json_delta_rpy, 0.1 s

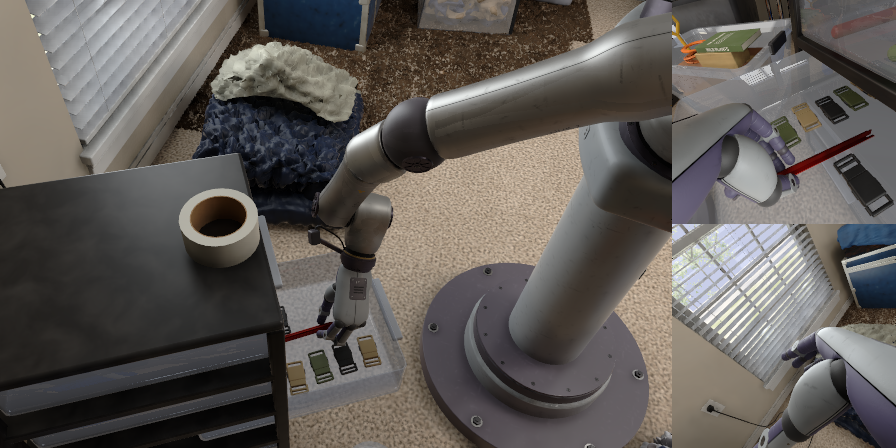R 563 -117 788, 57 72 -40, 72 -67 -20, 106, tips 16 -12 136, 28 115 137, 5 116 138, -18 116 134. L 427 304 298, 36 10 -93, 58 -80 14, 11, tips 17 -36 137, 24 -64 137, 5 -62 138, -11 -28 70. Camera 206 824 1244, 25 -61 -75, -91 -42 5

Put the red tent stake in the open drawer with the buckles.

{"left": {"position": {"x": -1.6, "y": -1.9, "z": 17.8}, "grip": 0.18, "thumb": {"thumb_x": 0.1, "thumb_y": 5.2, "thumb_z": 0.0}, "index": {"index_x": 1.1, "index_y": -5.2, "index_z": 0.0}, "middle": {"middle_x": 0.0, "middle_y": -5.3, "middle_z": 0.1}, "ring": {"ring_x": -0.1, "ring_y": 0.0, "ring_z": 3.1}}}
